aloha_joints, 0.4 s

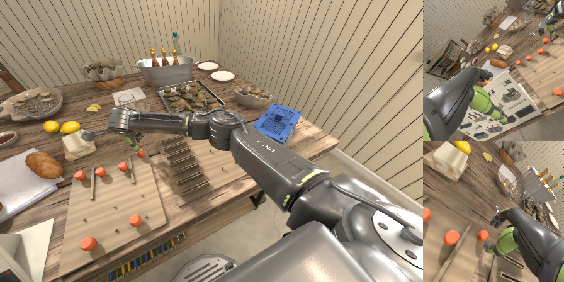R joints 81 0 -85 61 45 -73 64, 618 68 82, 1 -2 -100, 100 4 1, 47, tips 15 16 124, 23 78 125, 6 78 126, -10 40 66, -22 39 59. L joints 113 92 -71 118 -87 94 -154, 354 414 323, 1 -1 -100, -100 0 -1, 96, tips 15 12 123, 21 -106 124, 4 -106 125, -13 -107 122, -28 -104 102. Torso joints 332. Base. Camera 95 -31 543, 64 -30 -71, -42 -91 0
[1.971, 1.611, -1.238, 2.060, -1.520, 1.634, -2.688, 1.00, 0.015, 0.012, 0.123, 0.021, -0.106, 0.124, 0.004, -0.106, 0.125, -0.013, -0.107, 0.122, -0.028, -0.104, 0.102, 1.408, -0.007, -1.480, 1.071, 0.790, -1.267, 1.116, 0.49, 0.015, 0.016, 0.124, 0.023, 0.078, 0.125, 0.006, 0.078, 0.126, -0.010, 0.040, 0.066, -0.022, 0.039, 0.059, 0.332, 0.000, 0.000, 0.000]

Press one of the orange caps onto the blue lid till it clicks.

[1.967, 1.617, -1.242, 2.066, -1.522, 1.627, -2.687, 1.00, 0.015, 0.012, 0.123, 0.021, -0.106, 0.124, 0.004, -0.106, 0.125, -0.013, -0.107, 0.122, -0.028, -0.104, 0.102, 1.343, -0.034, -1.515, 1.000, 0.746, -1.188, 1.128, 0.39, 0.015, 0.021, 0.124, 0.023, 0.073, 0.125, 0.006, 0.072, 0.126, -0.010, 0.040, 0.066, -0.021, 0.039, 0.059, 0.335, 0.000, 0.000, 0.000]
